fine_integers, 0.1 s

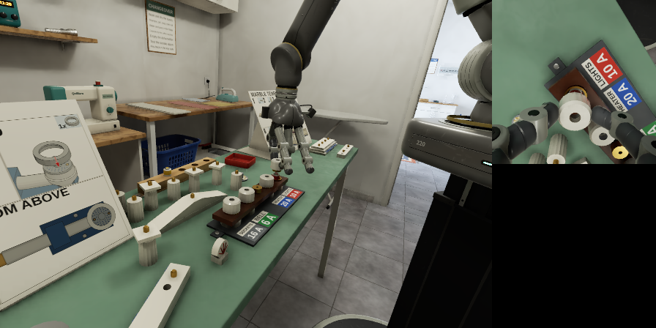R 325 -330 102, 0 0 -100, -1 100 0, 34, tips 0 -29 175, 30 127 155, 0 29 177, -30 126 155. Base. Camera 637 325 340, -29 -89 -34, -96 28 7
32506,-33035,10240,-216,31380,0,3445,0,-2870,17539,3034,12691,15490,0,2905,17747,-3034,12636,15535,0,0,0

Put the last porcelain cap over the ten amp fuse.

32534,-32901,9430,-216,31392,5,1964,0,-1689,17176,3034,12763,15419,0,1445,17307,-3034,12592,15578,19,-6,3
